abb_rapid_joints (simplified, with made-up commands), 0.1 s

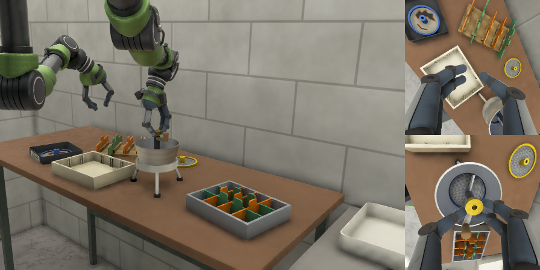R joints -48 48 33 15 -109 29, 481 241 195, 15 6 -99, 93 33 16, 21, tips 0 -18 143, 12 26 148, -12 13 144. L joints 54 -10 121 44 -78 103, 390 505 252, 29 25 -92, 92 -36 18, 22, tips 0 20 145, 12 -19 147, -12 -19 147. Torso joints 834. Base. Camera -125 -812 497, 58 77 -25, 80 -59 3
T_ROB_R: MoveAbsJ [-47.5,48.3,33.3,14.8,-108.7,29.1], v10, fine, tool0;
T_ROB_R: g_MoveTo 20.7;
T_ROB_R: Set_thumb [0.0,-18.2,142.5];
T_ROB_R: Set_index [11.5,26.4,147.5];
T_ROB_R: Set_middle [-11.5,12.9,144.2];
T_ROB_L: MoveAbsJ [54.4,-9.6,120.6,43.8,-78.4,102.5], v10, fine, tool0;
T_ROB_L: g_MoveTo 21.9;
T_ROB_L: Set_thumb [0.0,20.2,145.1];
T_ROB_L: Set_index [11.5,-18.9,146.6];
T_ROB_L: Set_middle [-11.5,-18.6,147.0];
Set_torso [833.6];
Set_base [0.0,0.0,0.0];

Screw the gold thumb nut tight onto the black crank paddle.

T_ROB_R: MoveAbsJ [-47.1,45.9,39.4,16.5,-110.7,31.4], v300, fine, tool0;
T_ROB_R: g_MoveTo 40.4;
T_ROB_R: Set_thumb [0.0,-29.2,144.0];
T_ROB_R: Set_index [11.5,31.4,146.5];
T_ROB_R: Set_middle [-11.5,28.0,145.7];
T_ROB_L: g_MoveTo 22.0;
T_ROB_L: Set_thumb [0.0,20.3,145.1];
T_ROB_L: Set_index [11.5,-19.0,146.6];
T_ROB_L: Set_middle [-11.5,-19.2,146.9];
Set_base [-0.1,0.0,0.0];
